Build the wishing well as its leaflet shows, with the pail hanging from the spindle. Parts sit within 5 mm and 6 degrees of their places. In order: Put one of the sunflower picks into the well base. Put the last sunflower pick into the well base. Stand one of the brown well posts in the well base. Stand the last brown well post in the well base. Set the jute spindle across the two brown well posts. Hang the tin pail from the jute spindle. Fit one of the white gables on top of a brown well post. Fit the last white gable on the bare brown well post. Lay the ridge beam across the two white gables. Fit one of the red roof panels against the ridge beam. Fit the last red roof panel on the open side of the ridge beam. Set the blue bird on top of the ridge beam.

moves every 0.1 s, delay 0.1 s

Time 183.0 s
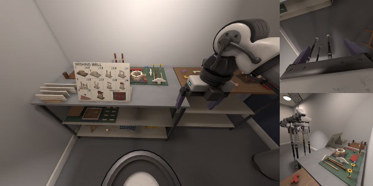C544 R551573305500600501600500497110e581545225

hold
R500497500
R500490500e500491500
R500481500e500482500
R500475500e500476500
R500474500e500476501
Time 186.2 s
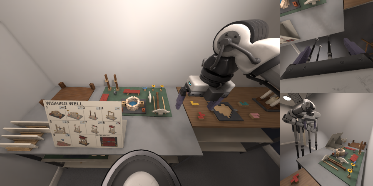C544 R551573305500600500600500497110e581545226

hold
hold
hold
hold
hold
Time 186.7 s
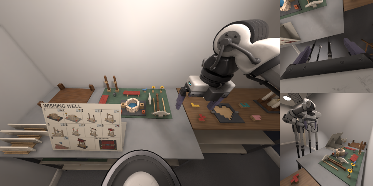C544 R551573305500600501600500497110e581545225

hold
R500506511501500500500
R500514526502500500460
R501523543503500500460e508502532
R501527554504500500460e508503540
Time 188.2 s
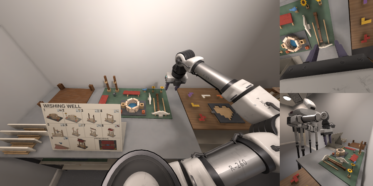C544 R552607373500598521600500497052e583560278

R500534560507500500500
R500534559507500499500
R500535558506500499500
R500535556505500500500
R500531545505500500500
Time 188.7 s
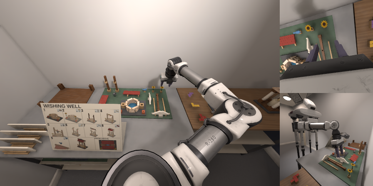C544 R551625402500595530600500497052e574571299

R501526532
R501517518
R500510508
R500504502
hold
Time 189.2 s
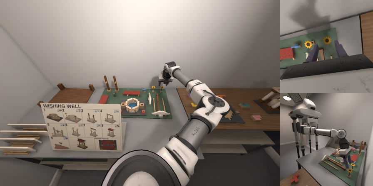C544 R552635414501594534600500497052e570577305

hold
R502508503500501500500
R503516506500502500500
R502521507
R501520506
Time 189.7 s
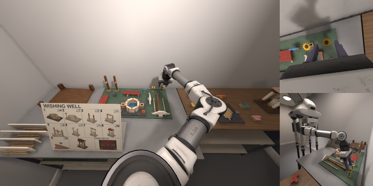C544 R552640416501594534600500496052e568579307

R501514505
R500508503
R500503502
hold
R500500500
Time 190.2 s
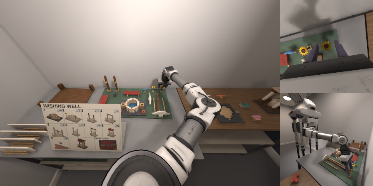C544 R552644417501594534600500496052e567582308

R500500499500500500496
hold
hold
R500500500500500500496
hold
R500500500500500500496
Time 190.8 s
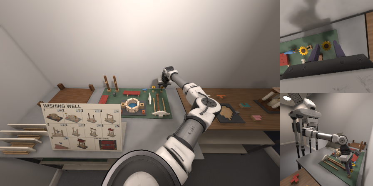C544 R552644417501594534600500496044e567582308

hold
R500500500500500500496
hold
R500500500500500500496
hold
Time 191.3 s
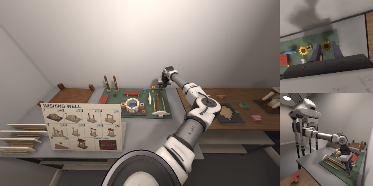C544 R552644417501594534600500496034e567582308

R500500500500500500496
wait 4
R500490500
R499480498
R493477490
R485482479
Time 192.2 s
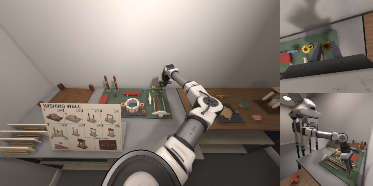C544 R551638416501594534600500496033e568578307

R473485463
R465486451
R460487445
R461489445
R464491448
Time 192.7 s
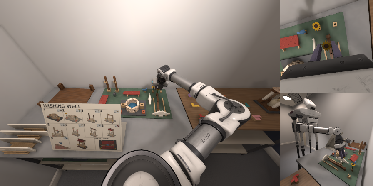C544 R535631393502594535600500496033e578570293

R466490451
R464489449499499501500e508491482
R460488447
R459490446
R461493449499500501500
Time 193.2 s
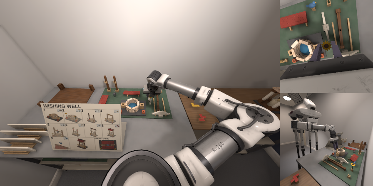C544 R516626367501594534600500497033e581564285

R471499461
R482505476
R491508490
R496508497
R499505500
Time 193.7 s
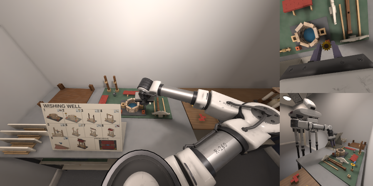C544 R507628355500594534600501496033e581563284

hold
hold
hold
R500507501501500499500
R500514501502499498500
R499516500
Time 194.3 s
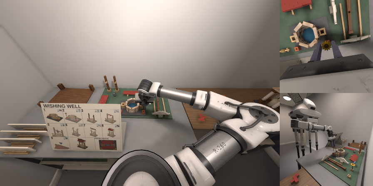C544 R507631355501594535600500497033e581564285

R499513500501500499500
R500511500
R500511500
R500513500
R500515500
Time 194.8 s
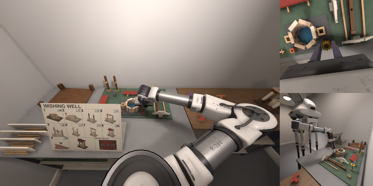C544 R507637355502593536600499497033e581567286

R500514500
R500509500
R500504500
R500501500
hold
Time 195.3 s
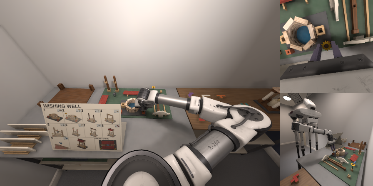C544 R507641355502593536600499497033e581569287

hold
R500500500500500500510
hold
hold
hold
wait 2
